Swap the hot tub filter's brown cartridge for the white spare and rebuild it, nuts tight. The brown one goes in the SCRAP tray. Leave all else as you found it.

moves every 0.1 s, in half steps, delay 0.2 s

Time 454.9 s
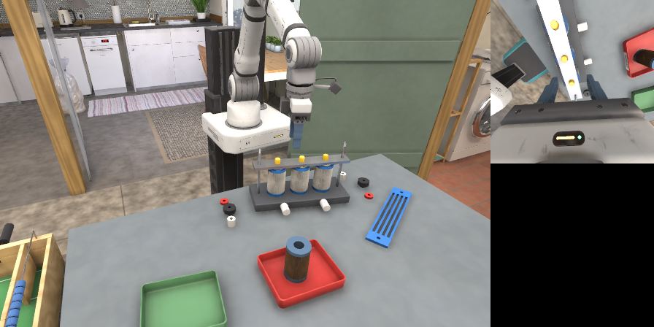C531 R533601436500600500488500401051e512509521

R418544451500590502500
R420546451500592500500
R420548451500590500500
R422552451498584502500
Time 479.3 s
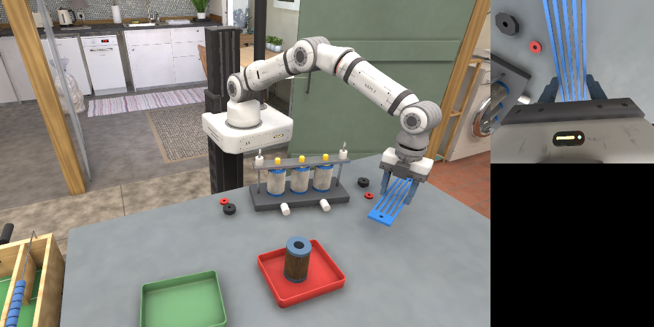C531 R605627419500600499574500432055e551548494

R428424526502528500500
R417438531500530500500
R409450534500532500500
R403460536500530500500
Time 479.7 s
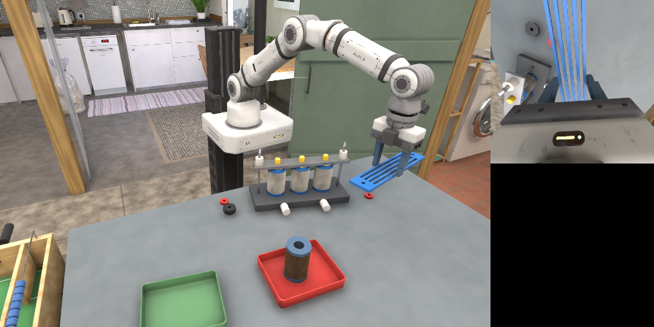C531 R592608424500600500558500419055e540531502

R401468536502530502500
R401472536502530502500
R401474536500528500500
R400474538500524500500
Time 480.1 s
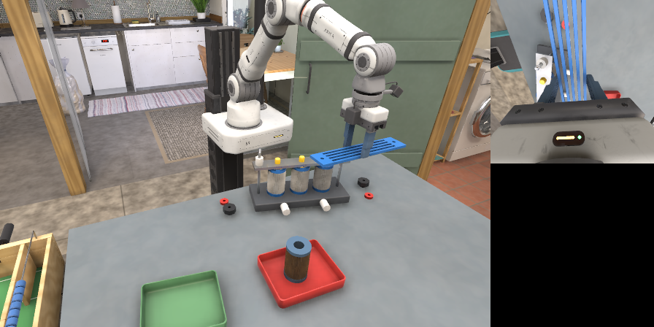C531 R571600431500600500537500407055e527517513

R401476536500520500500
R407484534502516502500
R428500526502512502500
R452512518
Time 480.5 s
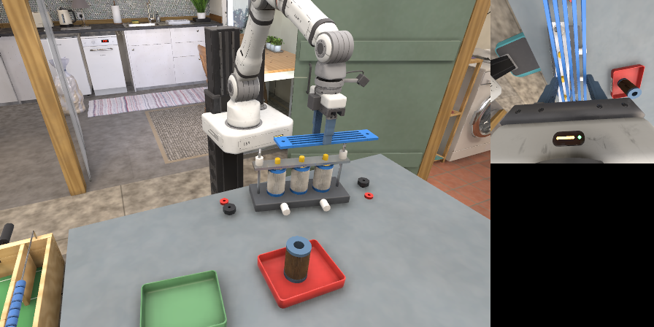C531 R550595439501600499520499402055e516508524

R477518508500502500500
R494516501500502500500
R500512500
hold
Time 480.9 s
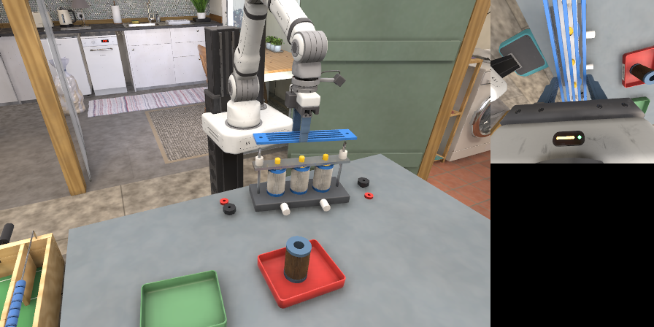C531 R541598442500600500516500401055e514507525

R500502500
hold
hold
hold
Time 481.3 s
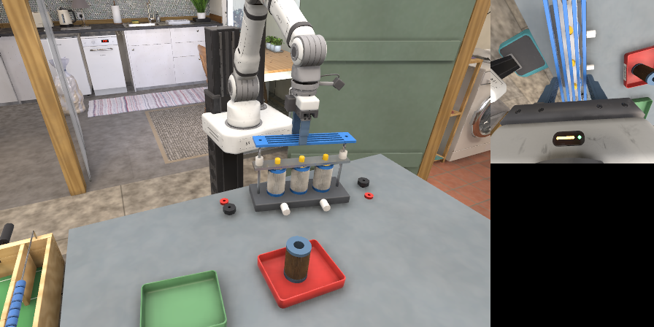C531 R541599442500600500516500401055e514507525

hold
R500510500
R500520500
R498522500
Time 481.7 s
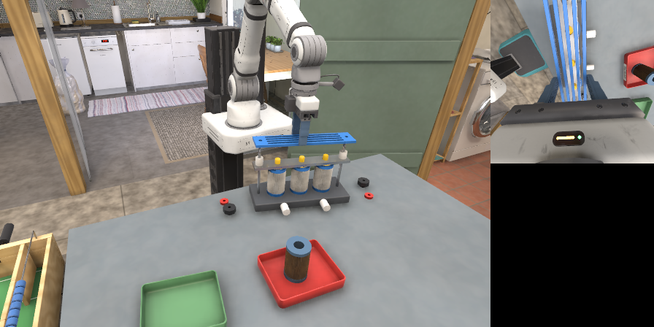C531 R541600442500600500516500401055e514507525

R498520500
R500518500
R500516500
hold
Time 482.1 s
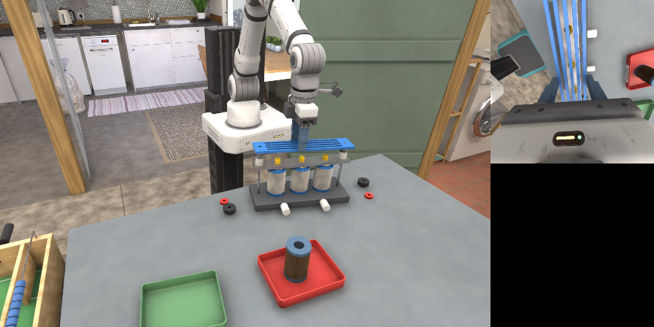C531 R541605442500600500516500401055e514508523

R500502500
hold
hold
R502500504
R503502506
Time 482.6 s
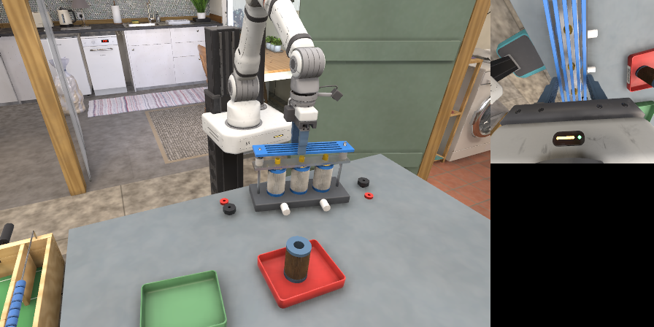C531 R541606442500600500516500401055e514508523

R504504504
R504506502
R500506498
R497504494
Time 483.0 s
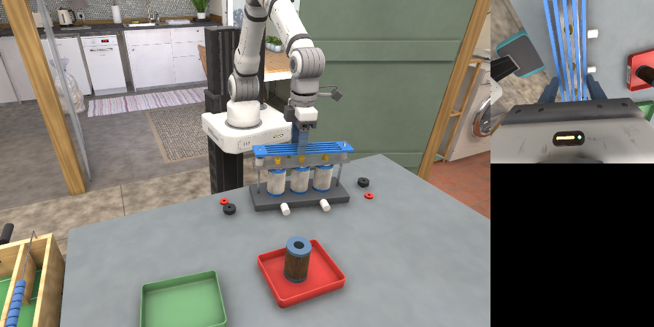C531 R541607442500600500515500401055e515508523

hold
R496502498
R500508500
R502514502
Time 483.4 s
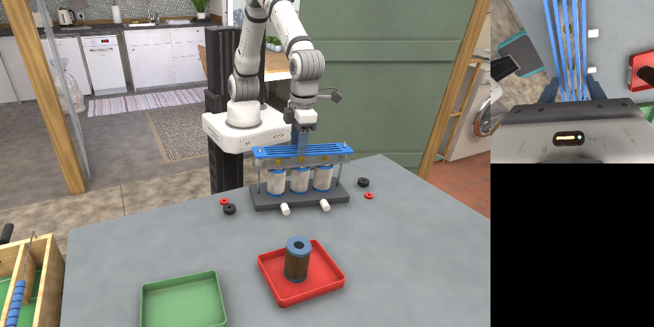C531 R540608442500600500516500401055e515509522

R502510502
hold
hold
R500504500
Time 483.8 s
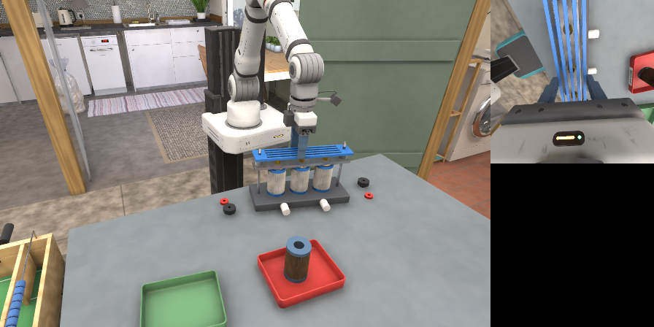C531 R541610442500600500516500401055e515509521

R500506500500500500517
hold
R500504500
hold
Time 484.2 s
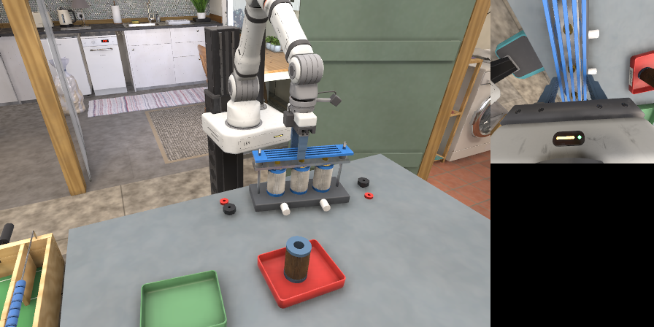C531 R541610442500600500516500401058e515509521

hold
hold
R500496500
R500482500
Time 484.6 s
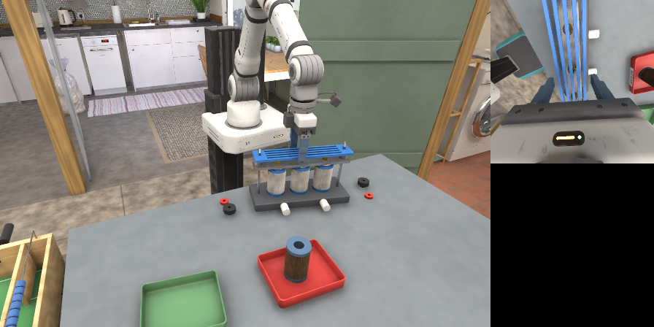C531 R541611442500600500516500401072e515509521

R498464500
R496450500500502500500
R490448499500506500500
R466462497500516502500
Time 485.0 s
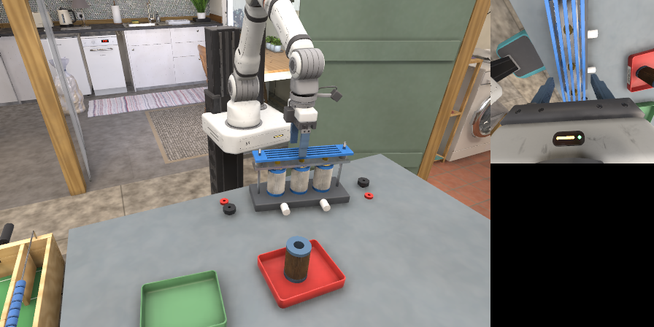C531 R540604442500600500515500401072e514508524

R438476495500526502500
R416490491500544500500
R403500490500560500469
R397506487500572500500
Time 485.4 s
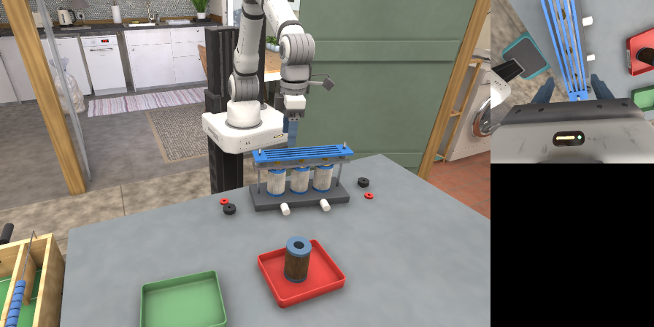C531 R528598441500600500494500400072e509506526

R397510487500578500500
R399520489500582500500
R403532490500584502500
R412548491500582502500
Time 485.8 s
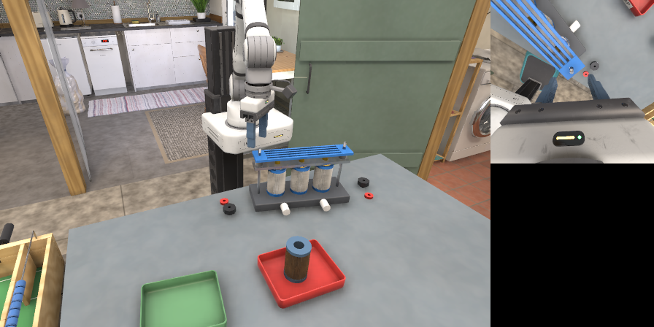C531 R506600438501600500441500420052e502507524

R424564492500576502500
R444580493500566502500
R464592495500556500500
R484600499500538500500
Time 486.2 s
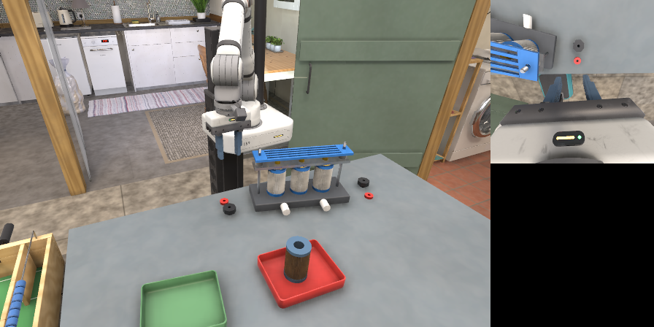C531 R489614436500600500406500465041e496510517

R494596499498522502500
R500578500
R500558500500502500500
R500536502
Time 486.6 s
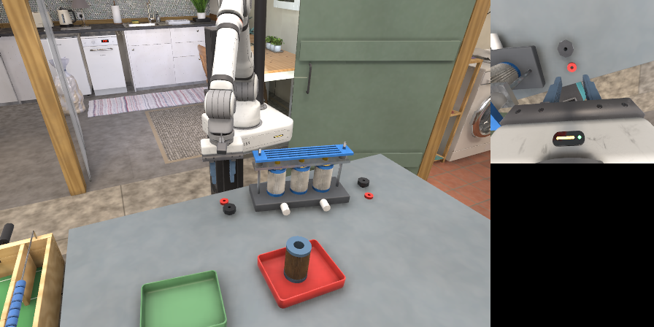C531 R487634435500600500401500484041e495516508

R500520500
R500508500
R500504500
hold
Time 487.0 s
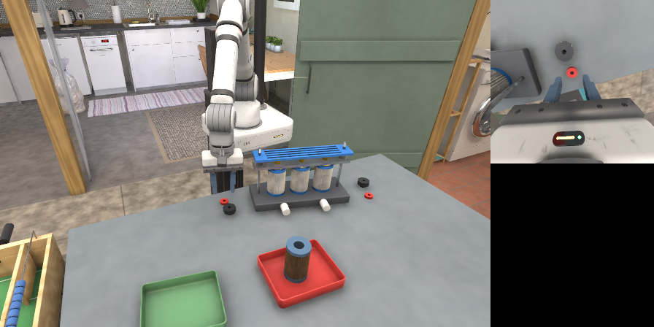C531 R487640436500600500401500484041e494519505

hold
R500500500
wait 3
R500516500
R500532498
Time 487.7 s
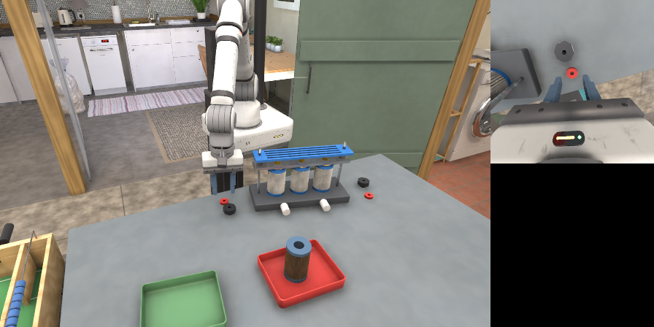C531 R487640436500600500401500484041e494519504

R500538498
R502532500
R500522502
R500514502
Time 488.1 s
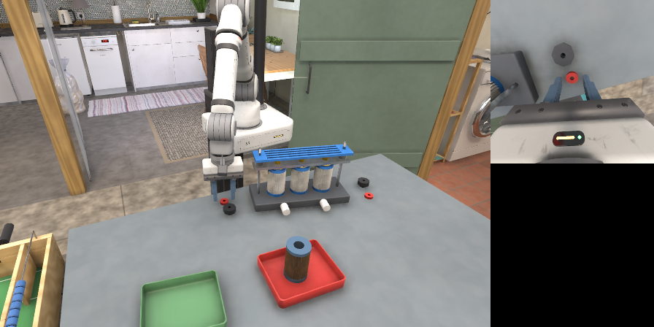C531 R487647435500600500401500484041e494522500

R500506500
hold
R500498500500500500460
hold
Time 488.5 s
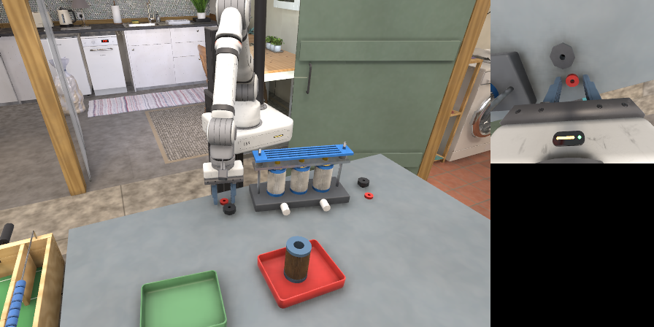C531 R487649435500600500401500484041e494523499

hold
R500500500
hold
hold
R500496500
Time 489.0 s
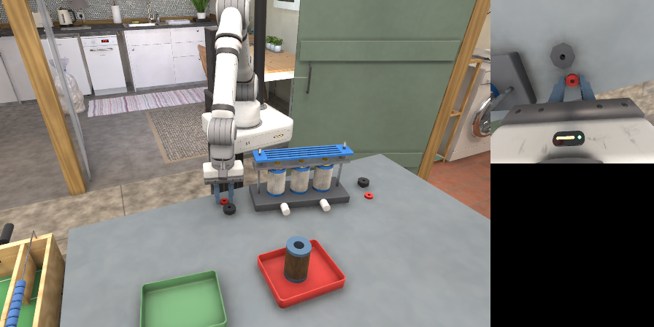C531 R487649435500600500401500484025e494523499

R500480500
R500458500
R502430502
R504408500
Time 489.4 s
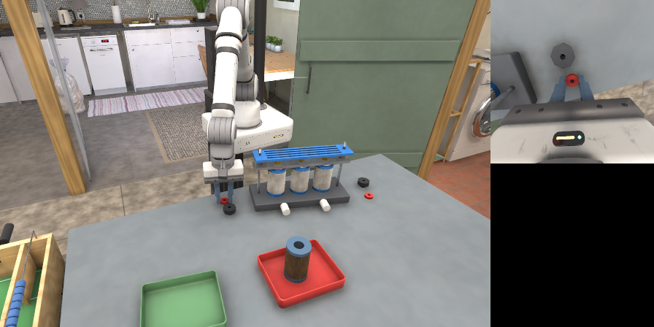C531 R487646435500600500401500484025e494521502

R512398501
R522396502
R534398503
R546402504500500500500
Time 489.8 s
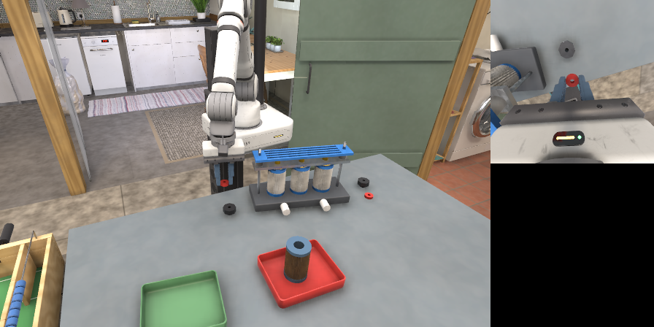C531 R489626436500600500401500484025e496513513

R556408505
R564412505
R566422506
R564436505
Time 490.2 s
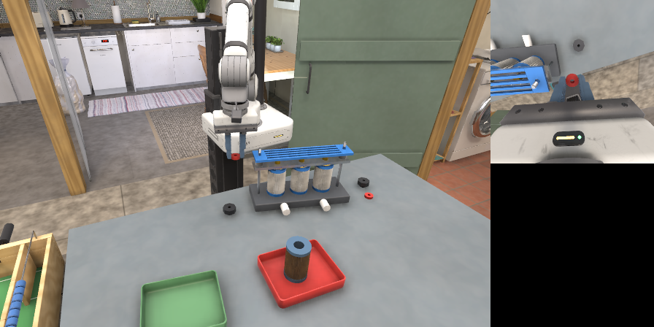C531 R500605436500600500401500484025e501507523

R550460504
R534482503
R516500501
R504510500
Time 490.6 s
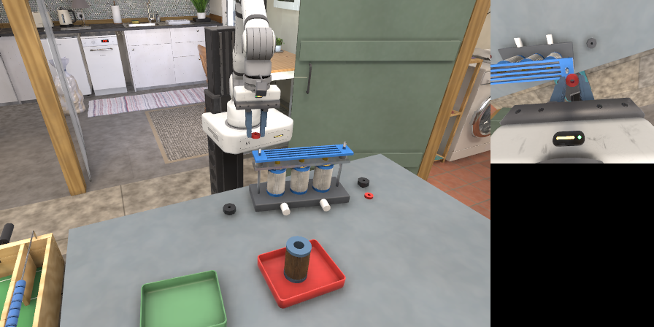C531 R512593438500600500401500484025e504506526

R500512500
R500508500
hold
hold
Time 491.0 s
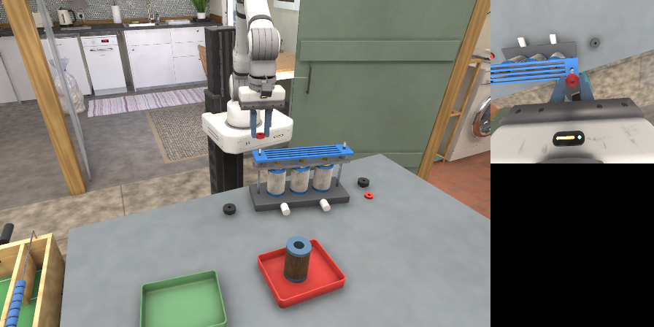C531 R513595438500600500401500484025e505506526

hold
R500516498
R500532498
R500534498
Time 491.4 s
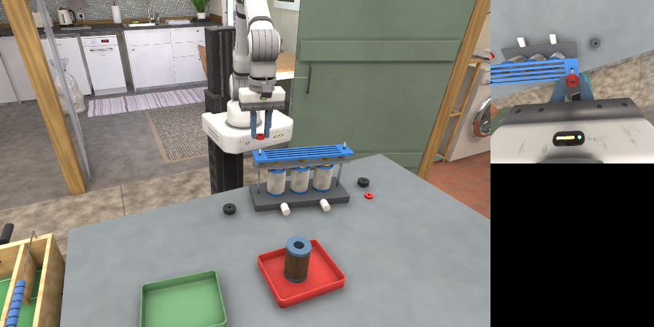C531 R513597438500600500401500484025e505506525

R500528500
R500522502
R500518500
R500510500
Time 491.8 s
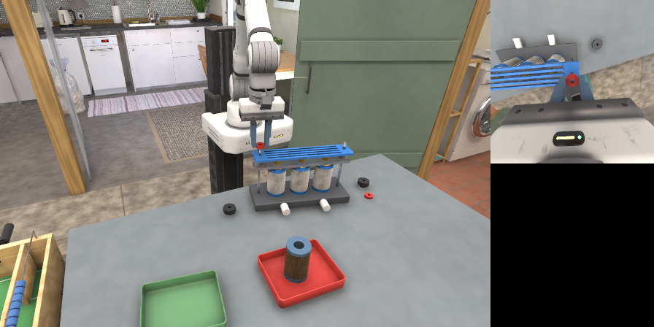C531 R513603437500600500401500484025e505507523

hold
hold
R502506498
R504514496
R504514496
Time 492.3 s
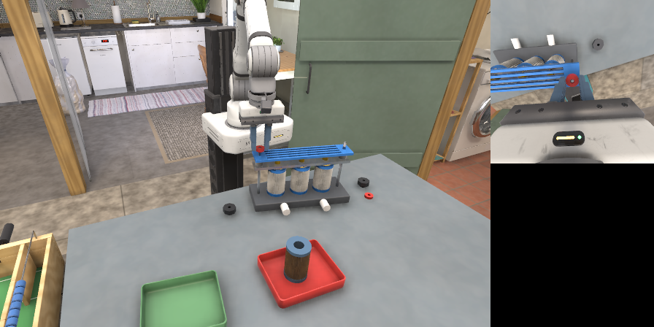C531 R514605437500600500401500484025e505508522

R502510496
R498506500
R496506504
R494506503
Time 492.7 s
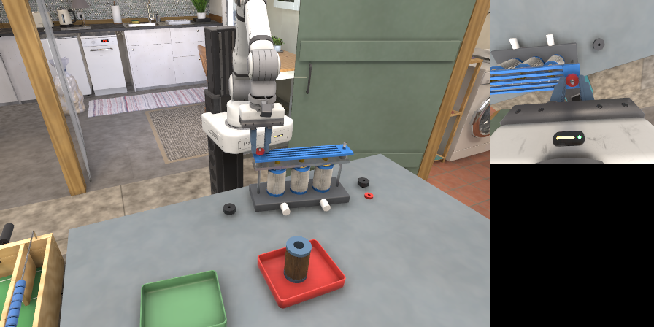C531 R514607437500600500401500484025e505508521

hold
R500504500
R502508500
R502506498
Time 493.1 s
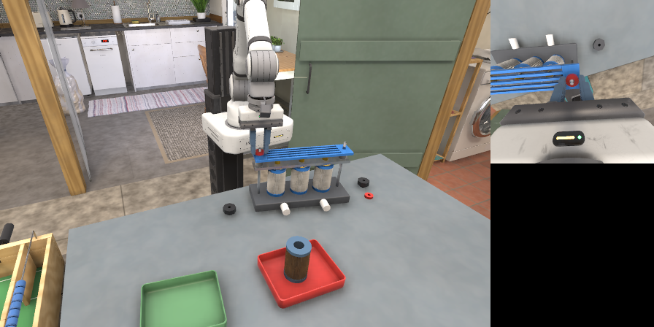C531 R513607438500600500401500484025e505508521

hold
R500500500
hold
R500500500500500500516
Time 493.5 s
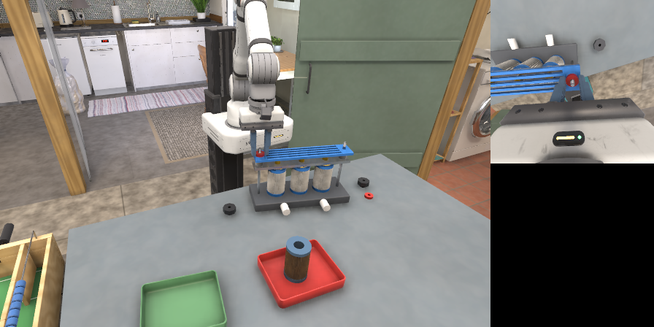C531 R514609437500600500401500484025e505508521

hold
hold
hold
hold
hold
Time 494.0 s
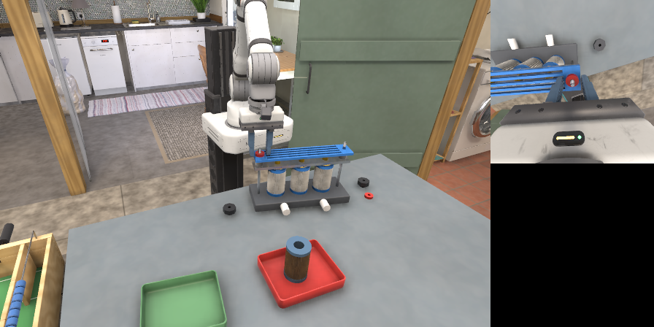C531 R514609437500600500401500484041e505508521

R500496500
R500480500
R502460502
R510444503
R526438502
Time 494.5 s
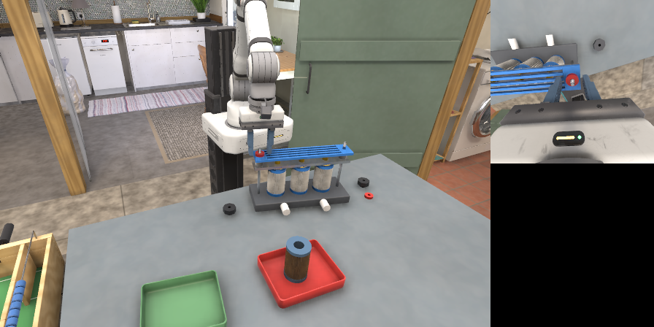C531 R514606437500600500401500484041e505508522

R558448503
R586466505
R602484507
R608498507
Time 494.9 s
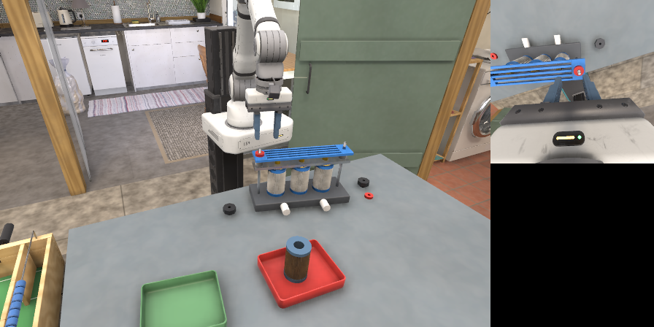C531 R523594438500600500401500484041e508506526

R608508507
R608512507
R608512507
R608512507
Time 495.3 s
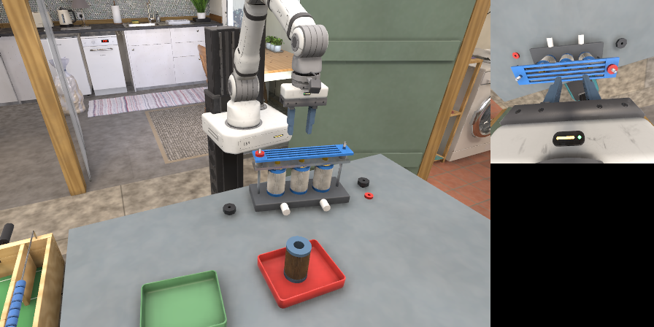C531 R546594440500600500401500484041e517508523

R608512507
R608514507
R606522507
R602532507
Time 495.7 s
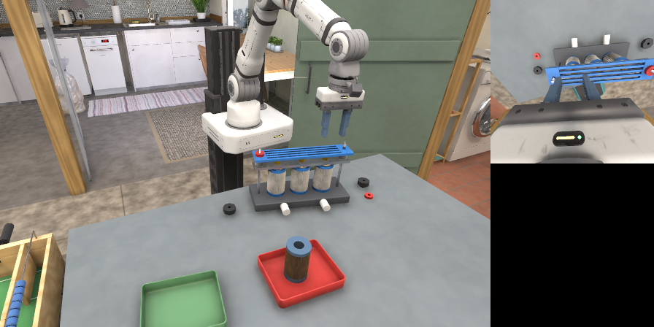C531 R570597442499600501401500484041e527513519

R596546506
R586560505
R568580504
R548594502
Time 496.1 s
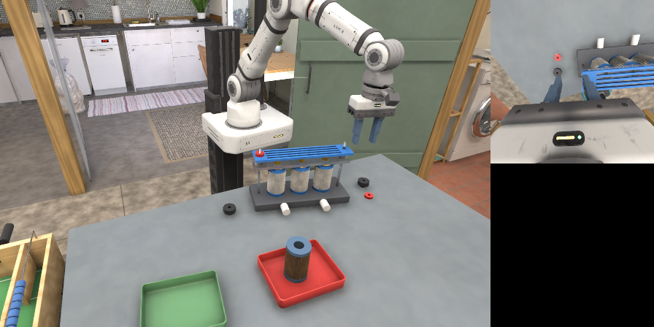C531 R591605443499600501401500484041e539521514

R524602502
R508602501
R500588500
R500568500
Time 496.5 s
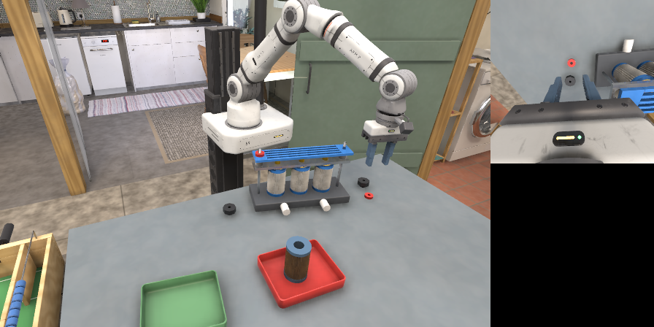C531 R600626444500600501401500484041e547529508

R500542500
R498522500
R498512500
R500506500
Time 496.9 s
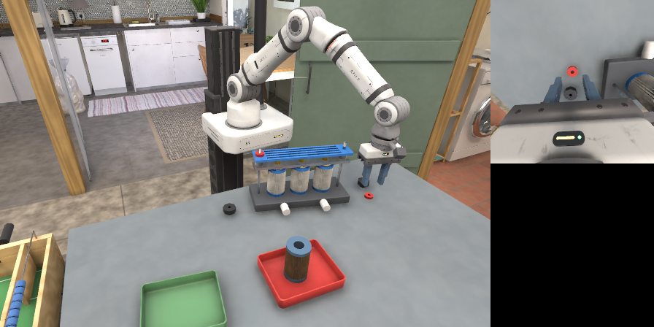C531 R600639444500600501401500484041e549533506

hold
hold
hold
hold
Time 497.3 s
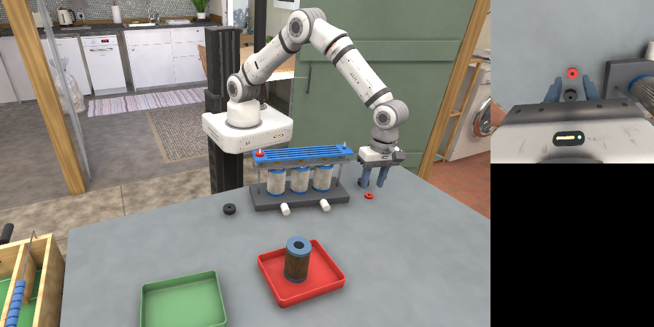C531 R600640444500600501401500484041e549534505

R500518500
R500534502
R500538502
R500530500
R498522500
